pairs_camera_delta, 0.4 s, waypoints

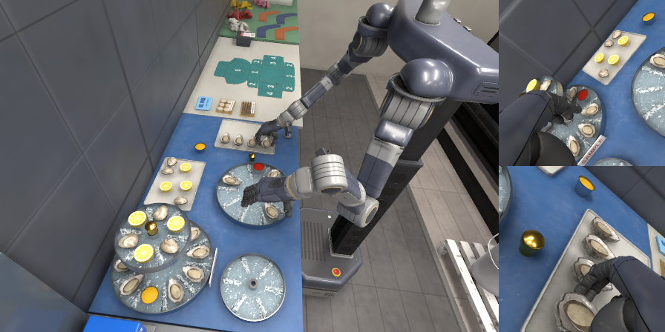R 84 -113 1316, -6 68 73, -98 -16 7, 43, tips 15 18 124, 23 76 125, 6 76 125, -10 40 60, -21 40 54. L 53 108 734, -7 68 73, 90 36 -25, 96, tips 15 12 123, 21 -106 124, 4 -106 125, -13 -107 122, -28 -104 102. Base. Camera 910, 6 -68 -73

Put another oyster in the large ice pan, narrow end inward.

R: position x=+8 y=-11 z=-51 rotation rx=+0.3 ry=-3.9 rz=-4.2 grip=-15 thumb thumb_x=+1 thumb_y=+11 thumb_z=-2 index index_x=-1 index_y=-5 index_z=-1 middle middle_x=+0 middle_y=-7 middle_z=-2 ring ring_x=+0 ring_y=+1 ring_z=-2 little little_x=+0 little_y=+1 little_z=-2 | L: position x=+0 y=+0 z=+0 | base forward=+0 left=+0 turn_left=+0.0
